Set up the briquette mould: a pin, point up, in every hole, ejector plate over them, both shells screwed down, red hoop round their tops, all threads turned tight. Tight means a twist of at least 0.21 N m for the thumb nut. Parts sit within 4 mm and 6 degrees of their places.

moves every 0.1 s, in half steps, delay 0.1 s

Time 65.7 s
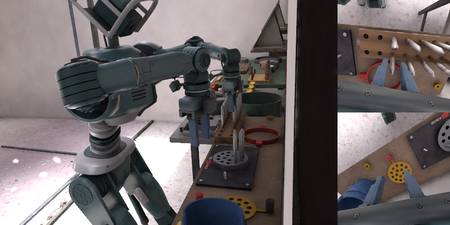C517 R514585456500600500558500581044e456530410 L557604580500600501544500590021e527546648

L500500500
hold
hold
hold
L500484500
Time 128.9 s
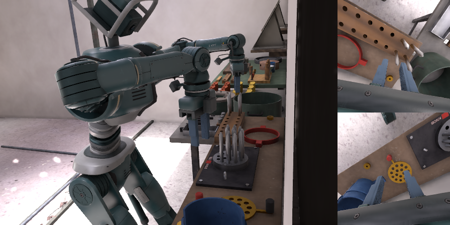C517 R514585456500600500558500581044e456530410 L569595615499600500506500600026e511549660

L500540500
L500528498
L500514500
hold
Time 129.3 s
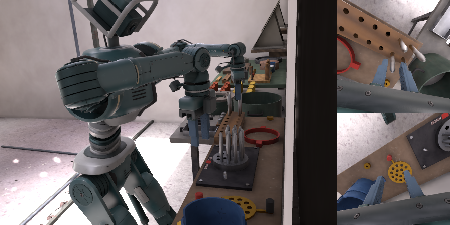C517 R514585456500600500559500581044e456530410 L570604617500600500506500600026e510551660

hold
L500500498500500500474
hold
hold
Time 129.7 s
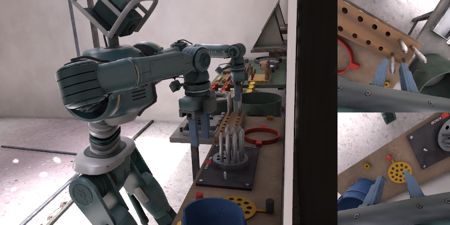C517 R514585456500600500558500581044e456530410 L570604617500600500506500600022e510551660

hold
hold
hold
L500484500
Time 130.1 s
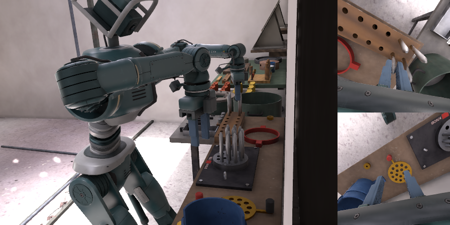C517 R514585456500600500558500581044e456530410 L570604616500600500506500600011e510551660

L500466500
L500448500
L500442494
L489450466
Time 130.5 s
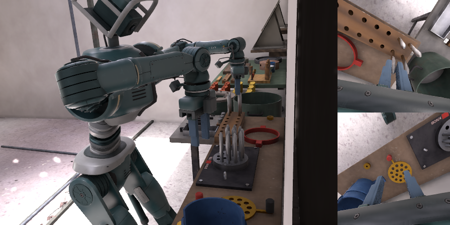C517 R514585456500600500558500581044e456530410 L570594616500600500506500600011e510550660

Re500500500 L475466437e521482487
L469484417
L464496405
L462504406
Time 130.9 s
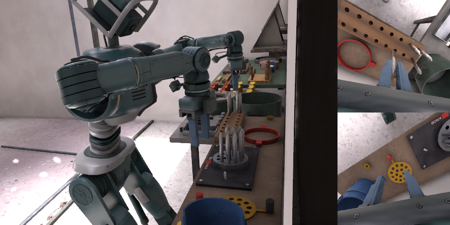C517 R514585456500600500559500581044e456530410 L564590602500600501506499600011e515547658

L462504404
L462504404498500500500
L462504404e550480456
L464504405e552474448
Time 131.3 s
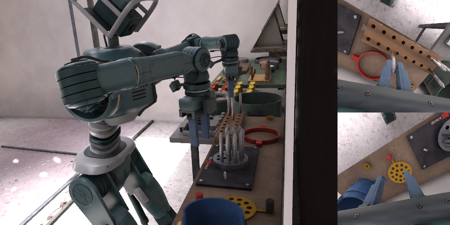C517 R514585456500600500558500581044e456530410 L555591578499600501506499600011e528543647

L464502403
L462502404498500500500
L462504404
L462502404e547478416
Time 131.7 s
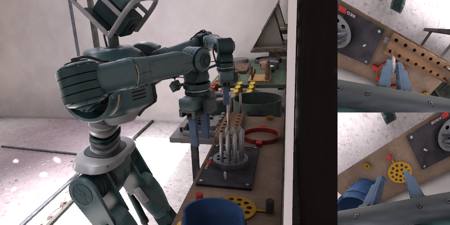C517 R514585456500600500558500581044e456530410 L547592559499600501506499600011e537539636

L462502404
L462502406
L462504406
L464504405
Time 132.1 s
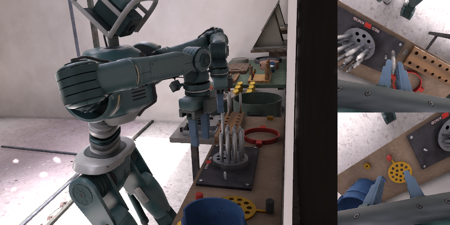C517 R514585456500600500558500581044e456530410 L539592538499600501505499600011e547535615

L468504405e514490399
L486508407e506492404
L506510412
L515510435
